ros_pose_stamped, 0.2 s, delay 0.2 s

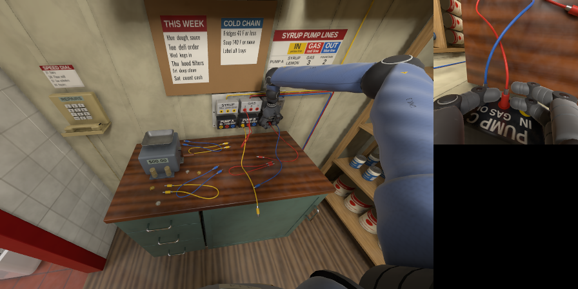R 951 -510 1032, 14 -25 -96, -4 97 -26, 17, tips 0 -21 158, 15 19 159, -15 19 160. Base. Camera 142 -19 1606, 75 -10 -66, -13 -99 0
pose: {position: {x: 0.9505, y: -0.5097, z: 1.0318}, orientation: {x: -0.031, y: 0.989, z: -0.128, w: 0.066}}
gripper: {position: 0.0168}
thumb: {thumb_x: 0.0000, thumb_y: -0.0206, thumb_z: 0.1583}
index: {index_x: 0.0152, index_y: 0.0185, index_z: 0.1595}
middle: {middle_x: -0.0152, middle_y: 0.0187, middle_z: 0.1599}
base: {forward: 0.0000, left: 0.0000, turn_left: 0.000}

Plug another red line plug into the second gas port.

pose: {position: {x: 0.9497, y: -0.5086, z: 1.0369}, orientation: {x: -0.031, y: 0.989, z: -0.128, w: 0.066}}
gripper: {position: 0.0213}
thumb: {thumb_x: 0.0000, thumb_y: -0.0235, thumb_z: 0.1589}
index: {index_x: 0.0152, index_y: 0.0209, index_z: 0.1597}
middle: {middle_x: -0.0152, middle_y: 0.0218, middle_z: 0.1601}
